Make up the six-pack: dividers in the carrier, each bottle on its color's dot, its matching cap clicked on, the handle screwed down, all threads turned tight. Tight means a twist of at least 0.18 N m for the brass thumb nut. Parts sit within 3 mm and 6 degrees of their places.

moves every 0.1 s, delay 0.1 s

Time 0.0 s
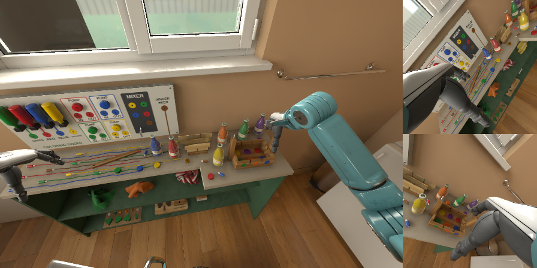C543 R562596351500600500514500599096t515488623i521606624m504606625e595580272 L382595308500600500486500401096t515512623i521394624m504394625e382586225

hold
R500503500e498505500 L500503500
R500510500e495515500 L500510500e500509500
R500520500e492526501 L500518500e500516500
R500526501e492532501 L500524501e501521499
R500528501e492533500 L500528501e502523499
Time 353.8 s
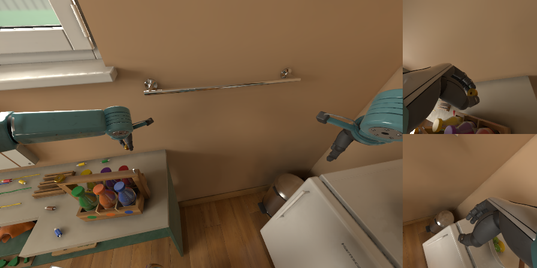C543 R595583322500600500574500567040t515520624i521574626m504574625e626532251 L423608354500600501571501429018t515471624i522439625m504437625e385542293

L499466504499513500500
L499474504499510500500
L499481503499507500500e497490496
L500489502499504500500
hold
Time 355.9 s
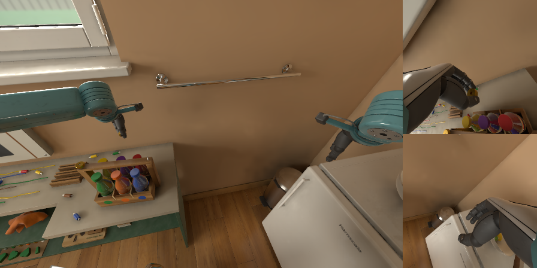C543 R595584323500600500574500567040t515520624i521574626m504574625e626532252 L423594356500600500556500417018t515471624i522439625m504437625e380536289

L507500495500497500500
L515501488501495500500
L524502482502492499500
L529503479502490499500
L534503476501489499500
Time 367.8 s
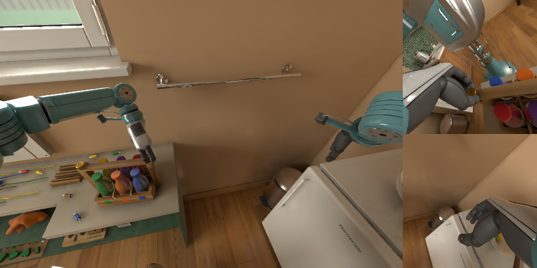C543 R595584323500600500574500567040t515520624i521574626m504574625e626532251 L447607336501600500447500585017t516469623i521438625m504436624e397543302

L502499501500530501500i499513495m501505498
L502499500500516501500t500482494
hold
hold
L502499499500499500500t500486496i499509497m500503499
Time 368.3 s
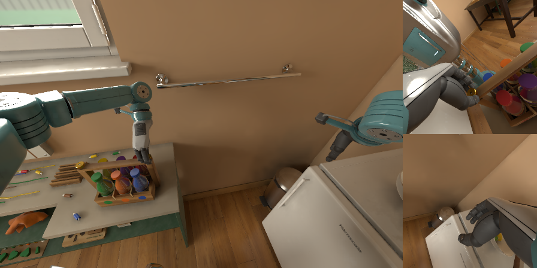C543 R595584323500600500574500567040t515520624i521574626m504574625e626532251 L447607337500600500480500598018t516469623i522438625m504436624e406542307

L502499499500496500500t500495499i500503499m500501500
L501499500500489501500t500501500i500499500m500499500
L501500500500482501500i500499500m500499500
L500500500500470500500t500501500i500498500m500498500e479498489
L500500499500459500500t500502500i500498500m500497500
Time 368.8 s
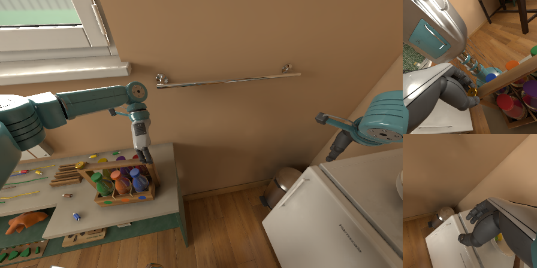C543 R595584323500600500574500567040t515520624i521574626m504574625e626532251 L447607337500600500462500592022t516472624i522436625m504435625e404543306

L499500499500449500500t500503500i500497500m500496500
L500500499500444500500i500497500m500498500e458497469
L500500499500442500500
L501500499500443500500t500501500i499498500
L500500499500448500500t500501500m500499500
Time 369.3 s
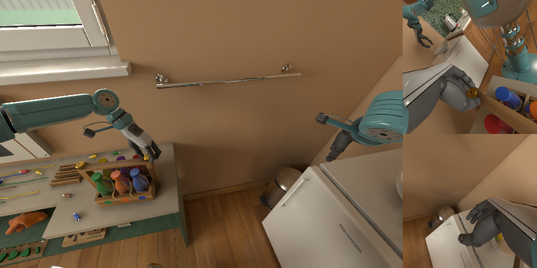C543 R595584323500600500574500567040t515520624i521574626m504574625e626532251 L447607336499600500403499524028t515475624i522432625m504431625e385541293

L500500500500454499500i499499500e478490474
L501500500501458499500
L501500500500461500500
L501500499500463499500m500500501
L501500500500464499500e496506493
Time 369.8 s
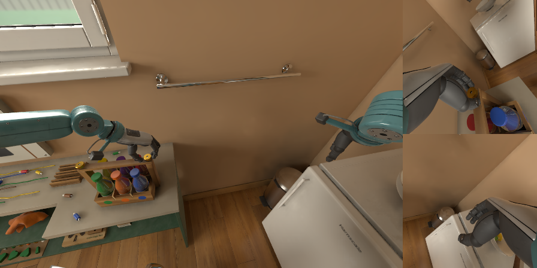C543 R595584323500600500574500567040t515520624i521574626m504574625e626532251 L448607336499600500414499449030t515475624i521431625m504430625e375537281

L501500500500462500500e498514496
L501500501500458500500
L501499502501454500500
L501499503501448500500
L500499503501444500500
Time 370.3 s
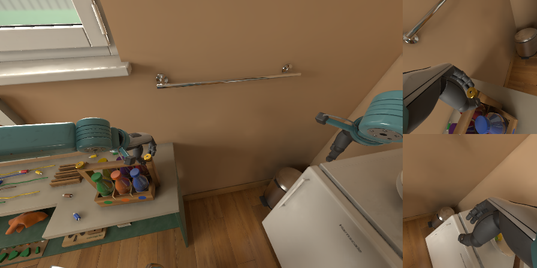C543 R595584323500600500574500567040t515520624i521574626m504574625e626532251 L448607336499600499471499404030t515475624i521431625m504430626e375542281

L500500502501442500500
L500500502500444500500t500497501i500504500m500505500
L500500501500449501500i500505500m500506500e539511532
L500500500500458501500t500496500i500505500m500506499
L500500500500470501500i500501499m500502499e524500517
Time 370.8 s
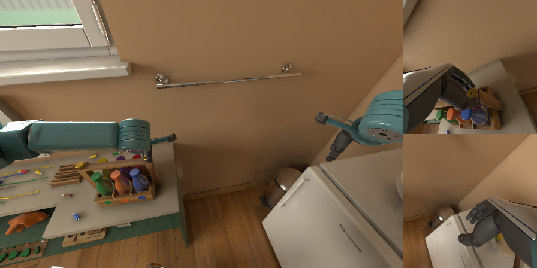C543 R595584323500600500574500567040t515520624i521574626m504574625e626532251 L448606337500600500561500421024t515473625i521434625m504435626e391549297

L500501500499483501500t501486496i500509497m500505498
L500500500499496501500t503473490i499517494m500509496e505493505
L500500500500507500500t505463483i499523491m500512495
L500500500500518500500t505469487i499519493m500510496
L500500500500528500500t504475491i499516495m501507498
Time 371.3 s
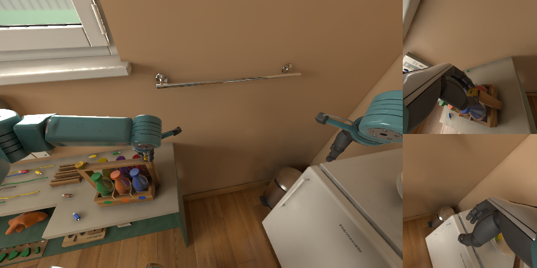C543 R595584323500600500574500567040t515520624i521574626m504574625e626532251 L448606337500600500571500430017t514469623i521437625m504438624e397547302

L500500500500540500500t504476491m501507497
L500500500500549499500t503477492i499515495m501506498
L500500500500553499500t503479493i500513496
L500500499500553500500t502480494m500505498
L500500499500553500500t502483494i500511496m500504498
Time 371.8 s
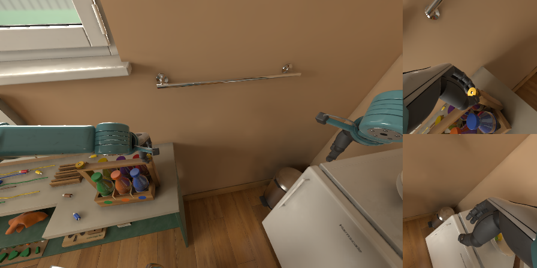C543 R595584323500600500574500567040t515520624i521574626m504574625e626532251 L448606337500600500501500400018t516470624i521436625m504438625e382544290

L500501499499550500500t501486496i499509497
L500501499499545500500m500503499
L500500499500541499500t501484495i499512496m501505498e496492494
L500500499500539499500t502479493i500515495m501506498
L500500499500538500500t502477492i500517494m501508497
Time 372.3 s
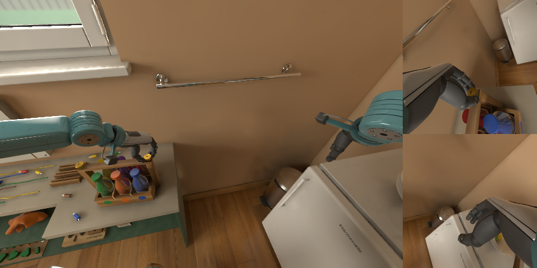C543 R595584323500600500574500567040t515520624i521574626m504574625e626532251 L448607336500600499428499430019t516470624i521436625m504437625e374540279

L500500499500538500500
L500500499500541500500e511500516
L500500499500544500500
L500500499500547500500
L499500499500551500500t502479493i498516495
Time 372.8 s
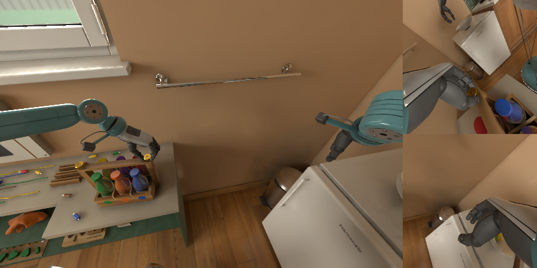C543 R595584323500600500574500567040t515520624i521574626m504574625e626532251 L447606336499600500400499495018t515469624i522436625m504437625e378540285

L499500499500553500500e533505533
L499500500500554500500t502480493i499515495m500507497
L499500500500553500500t502481494i500514496m500506498
L499500500500553500500t502482494i500513496e540500527
L499500500500549501500t502483495
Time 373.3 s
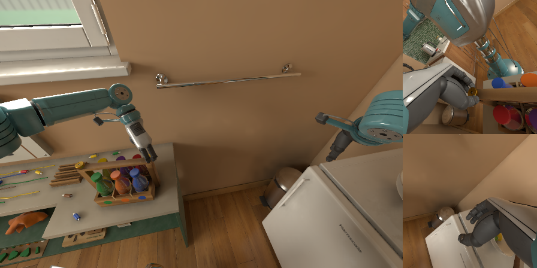C543 R595584323500600500574500567040t515520624i521574626m504574625e626532251 L447606337501600500437501578018t515470624i522436625m504438625e394543300

L499500500500538501500t502484495i499512496m500505498
L499500500500525501500t502485495i499511496
Lt502485496i499510497m500504499
hold
L499500500500500500500t502483495i499512496m501505498
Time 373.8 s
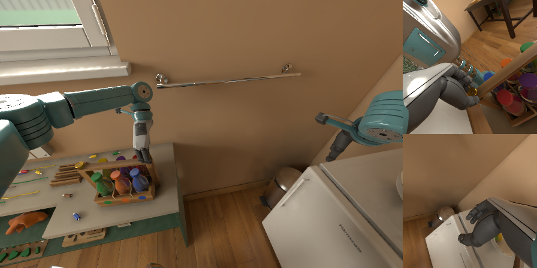C543 R595584323500600500574500567040t515520624i521574626m504574625e626532251 L447607337500600499481501598019t515470624i521436625m504438625e407543308

Lt502484495i499511496
Lt502485495m501504498
Li500510497
Lt502486496i500509497
L499500500501498500500t501494499i500504499m500502500
L499500500501495500500t500501500i499500500m499500500
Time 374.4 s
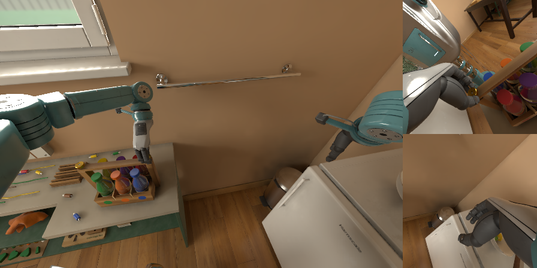C543 R595584323500600500574500567040t515520624i521574626m504574625e626532251 L447607337500600499482501598019t515470624i521436625m504438625e407543308

L499500499500489500500t500501500i500499500m500499500
L500500499500483500500t500502500i500498500m500498500
L500501499500472500500t501502500i500498500m501498500e480498490
L500501499500461500500t501503500i500496500m500496500
L500500499500451500500i500498500
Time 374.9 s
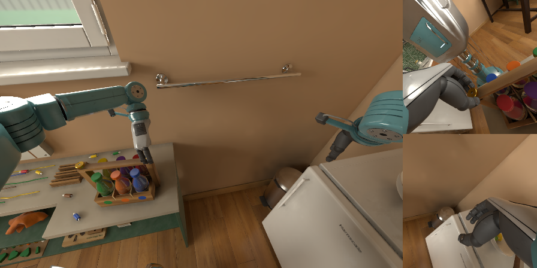C543 R595584323500600500574500567040t515520624i521574626m504574625e626532251 L447607337500600500458500591024t515474624i521434625m504435625e402543305

L501499499500445500500t500502500i500498500m500496500e458497469
L501500499500442499500
L501500499501442499500i500499500
L501500500501446499500e468492466
L501499500501451500500
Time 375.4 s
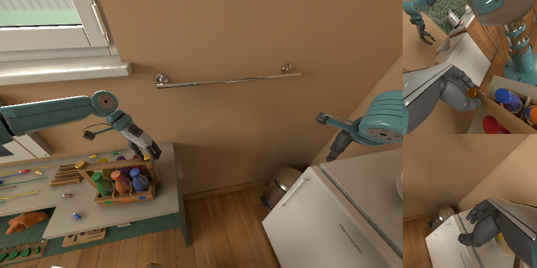C543 R595584323500600500574500567040t515520624i521574626m504574625e626532251 L448607336499600500402499518031t515476624i521431625m504431625e382542290

L501499500500455500500
L501500499500459499500
L501500499500462499500
L501500500500463499500
L501499501500461499500e499510497
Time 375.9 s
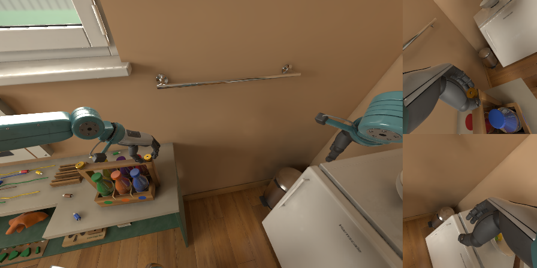C543 R595584323500600500574500567040t515520624i521574626m504574625e626532251 L448607336499600500417499444031t515476624i521431625m504430625e374539280

L501500501500458500500
L500500502501454500500
L501499503501449500500
L501499503501444500500e527509533
L501499502501441500500
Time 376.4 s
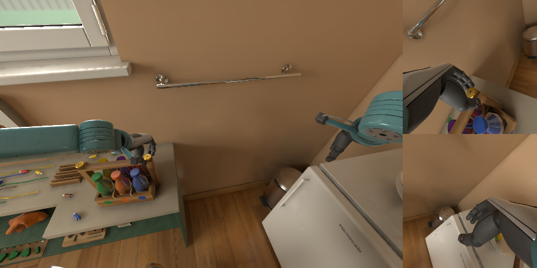C543 R595584323500600500574500567040t515520624i521574626m504574625e626532252 L448607336500600499480499402031t515476624i521431625m504430625e377544284

L500500502501443500500t500495500i500503500m500505500
L500500501500450501500i500504500e537511531
L499500500499459501500t500495500i500504500m500505500
L500500500499470501500t500496500i500504500m500504500
L500501499499483501500t500494498i500503499m500503498e514498510
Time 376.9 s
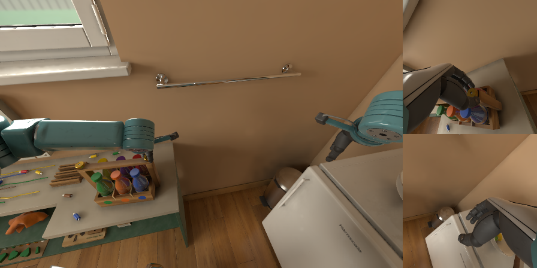C543 R595584323500600500574500567040t515520624i521574626m504574625e626532251 L448606337500600500566500425023t515472624i521434625m504434626e395549300

L500501499500496500500t502478492i500513495m500508496
L500500499500507500500t504467485i499521491m500512494e496490499
L500500500500517500500t504467485i499522491m500513495
L500500500500528500500t504466484i498523491m501514495
L500500500500541500500i498522491
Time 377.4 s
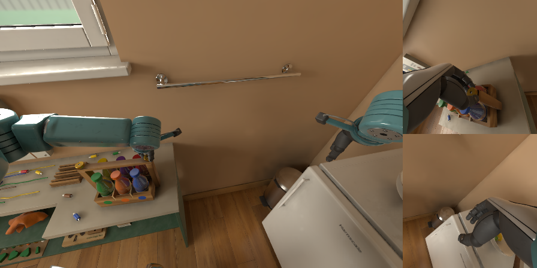C543 R595584323500600500574500567040t515520624i521574626m504574625e626532251 L448607337500600500568500427017t516468623i522437624m503436625e396547301

L499500499500549500500t503469486i498520492m502512495
L499500499500553500500t502472489i500518494m501511496
L499500499500553500500t500476491i501515495m501510496
L499500499500552500500t498480493i501513496m501508497
L499500499499550499500t497483494i500511496m501507497
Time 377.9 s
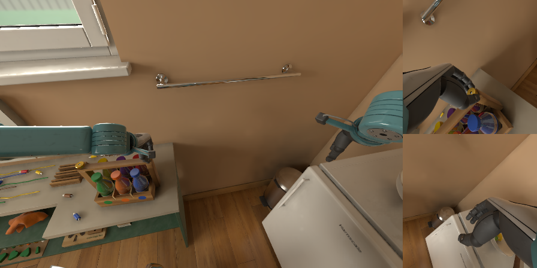C543 R595584323500600500574500567040t515520624i521574626m504574625e626532251 L448607336499600500492500400017t518468624i521437625m503436625e379543286

L500500499499545499500t497485495i499509497
L500500499500541499500t497486495
L499500500500538500500t499484494i499510497e500492501
L499500500500537500500t500481493i499511496m501509496
L499500501500537500500t500477491i499514495m501510496
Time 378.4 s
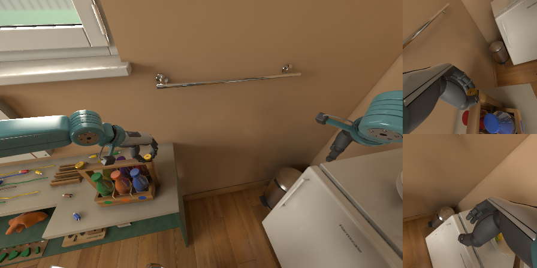C543 R595584323500600500574500567040t515520624i521574626m504574625e626532251 L448607336500600499424499435018t516469624i521437624m504435625e374539280

L499500500500540500500t500476491i499515495m501511496
L499500500500543500500t500474490i499516495e515503520
L500500501500547500500m500512496
L500500501500550500500m500511496
L500500501500553500500t499477491i499514495e532506532
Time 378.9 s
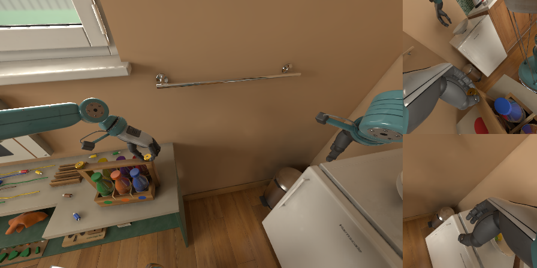C543 R595584323500600500574500567040t515520624i521574626m504574625e626532251 L448607336500600500400500502017t517469624i521438625m504436625e380540288

L500500501500554500500t498480493i499511496m501509497
L500500501500554501500t497483494i500509497m501507497
L501500501500554501500t497485495i500508497e543500530
L501500501500551501500t497486496m501507498
L501499501500540501500i499507498m501506498
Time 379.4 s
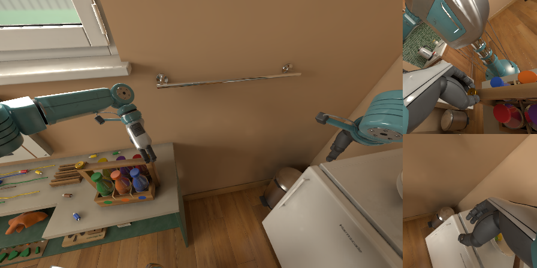C543 R595584323500600500574500567040t515520624i521574626m504574625e626532251 L447607336501600500442500582018t517469624i521438625m504436625e398542303

L501500500499527501500t497483494i499509497m501507497
L501500500500514501500
L501500500500505501500t497484494
Lt497482494i499510497m500508497
Lt498480493i499512496m500509497
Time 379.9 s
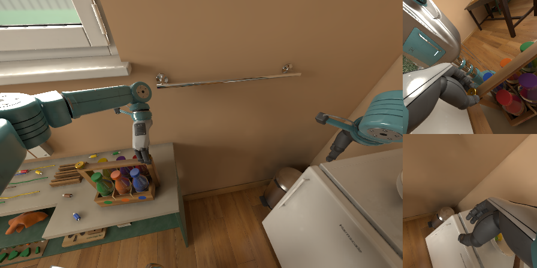C543 R595584323500600500574500567040t515520624i521574626m504574625e626532251 L447607337501600500481500598018t516469624i521437625m504436625e406542307

Lt498479493
hold
Lt498481494i500511497
L502499499500499501500t499492498i500505499m500504499
L502500499500497501500t500501500i499500500m500499500
L501500499500491501500i499499500
L500500499500485500500t500501500i500498500m500498500
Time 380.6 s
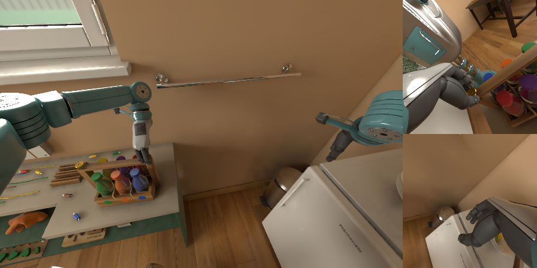C543 R595584323500600500574500567040t515520624i521574626m504574625e626532251 L447607337500600500477500597020t517471624i521436625m504435626e406542307

L500501499500474500500t500501500i500498500m500498500e482499491
L500501499500462500500t500503500i500497500m500496500
L500500499500452501500t500503499i500497499
L500500499500446500500i500498499e459497471
L500500499500442500500i500499500m500499500
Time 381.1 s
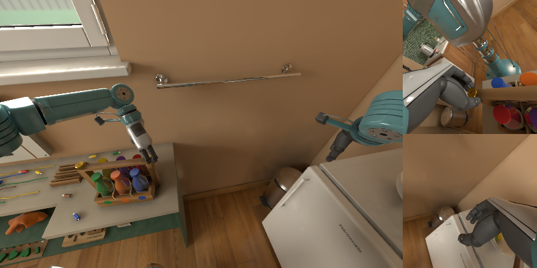C543 R595584323500600500574500567040t515520624i521574626m504574625e626532251 L447607337499600500425499566028t516474624i521432625m504431626e395543301

L500500499500442500500t499501501i500499501
L500499499500446499500t499501501
L500500499501452499500e476491472
L501500499500456500500i500499500
L502499500500460500500
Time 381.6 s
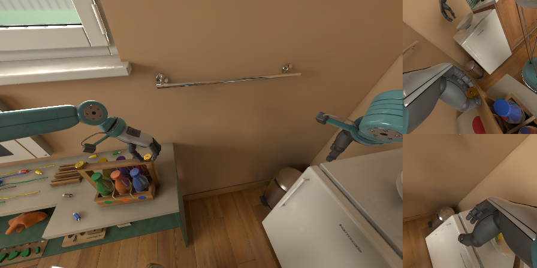C543 R595584323500600500574500567040t515520624i521574626m504574625e626532251 L447607336499600500403499478031t515476624i521431625m504430626e378539285

L501500500500463499500
L501500499500465499500
L501500499500463500500e496510494
L501500501500459500500e501517500
L500500502501455500500
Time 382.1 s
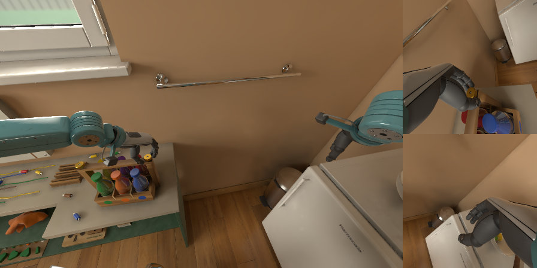C543 R595584323500600500574500567040t515520624i521574626m504574625e626532251 L448607336499600499437499422031t515476624i521430625m504430626e374539280

L501499503501450500500
L501499503501445500500
L501500502501442500500
L500500502501442500500t500497500i500503500m500504500e540513538
L500500501500448500500t500495500i500505500m500506500
